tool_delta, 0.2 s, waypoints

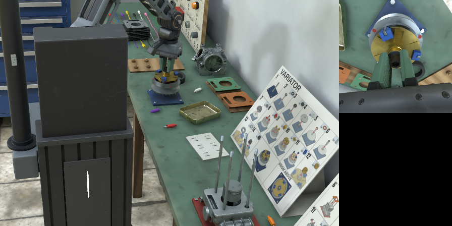R 35 811 1748, -1 100 -1, -90 -1 43, 18. Base. Camera 946, 3 50 87, 100 -6 0

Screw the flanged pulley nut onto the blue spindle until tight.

R498499500500500552482
